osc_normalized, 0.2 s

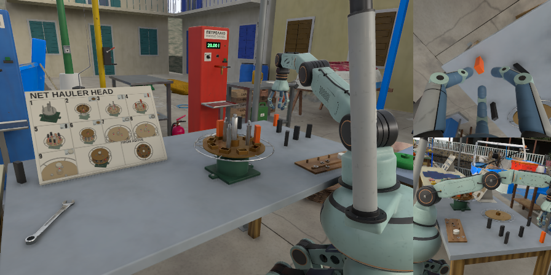R 513 -422 114, 0 0 -100, -34 94 0, 39, tips 0 -28 146, 24 14 146, -24 14 147. Base. Camera -240 896 403, 67 -67 -31, -70 -71 2

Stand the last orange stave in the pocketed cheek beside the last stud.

[-0.004, -0.008, -0.108, 0.000, 0.000, 0.000, 0.45, 0.000, 0.000, 0.000, 0.000, 0.000, 0.000, 0.000, 0.000, 0.000, 0.000, 0.000, 0.000]
